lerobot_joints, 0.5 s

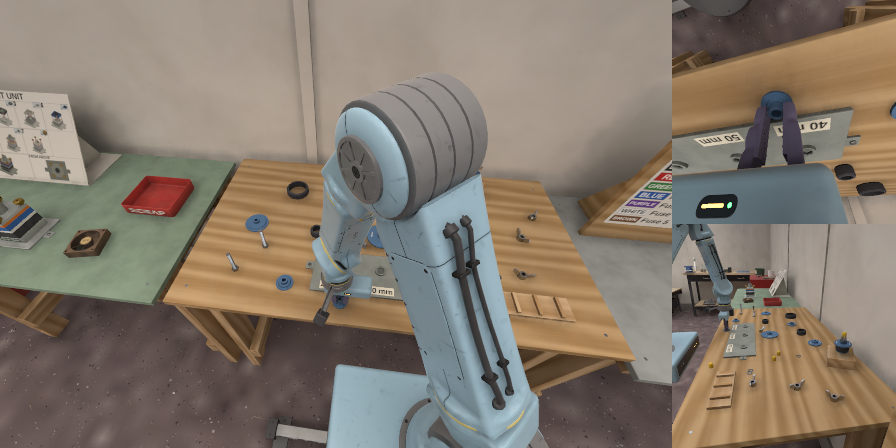R joints -45 29 -5 136 6 18 27, 324 230 22, -1 0 -100, 2 100 0, 16. Torso joints 508. Base. Camera 17 194 653, 65 8 -76, 12 -99 0
{"j1.pos": -45.1, "j2.pos": 29.0, "j3.pos": -5.2, "j4.pos": 136.0, "j5.pos": 6.0, "j6.pos": 18.1, "j7.pos": 26.9, "grip.pos": 22, "t1.pos": 508.4, "forward.pos": 0.0, "left.pos": 0.0, "turn_left.pos": 0.0}

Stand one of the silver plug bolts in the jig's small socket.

{"j1.pos": -45.8, "j2.pos": 27.0, "j3.pos": -6.1, "j4.pos": 135.7, "j5.pos": 4.8, "j6.pos": 20.8, "j7.pos": 26.7, "grip.pos": 0, "t1.pos": 508.5, "forward.pos": 0.0, "left.pos": -0.2, "turn_left.pos": 0.0}
